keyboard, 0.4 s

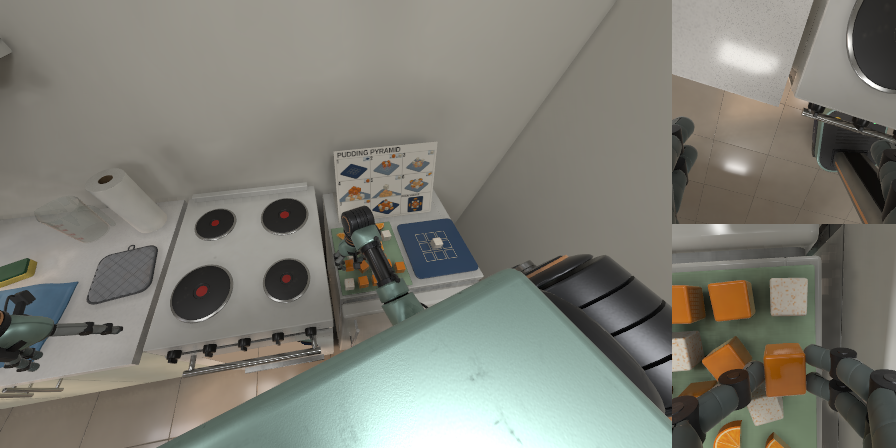R 50 713 350, -4 100 -5, -99 -4 -15, 27, tips 0 -22 145, 12 22 147, -12 22 146. L -566 547 76, 0 100 0, 91 0 41, 126, tips 0 75 145, 12 -74 147, -12 -74 147. Base. Head -24 54. Camera 791, 0 81 59, 100 0 0

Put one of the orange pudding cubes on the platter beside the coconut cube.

R> d96 r10 w19 x15
